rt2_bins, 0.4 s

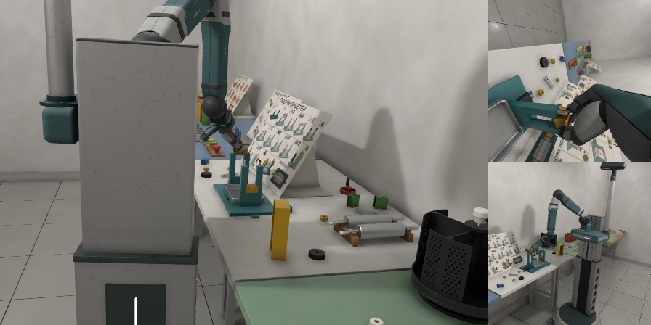R 486 -259 1011, 14 -63 -77, 98 18 3, 18, tips 16 30 124, 22 63 125, 4 63 125. Base. Camera -1081 -144 1389, 96 -8 -26, -7 -100 6

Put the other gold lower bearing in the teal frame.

0 128 128 125 128 129 129 246 128 128 128 128 128 128 128 128 128 128 128 128
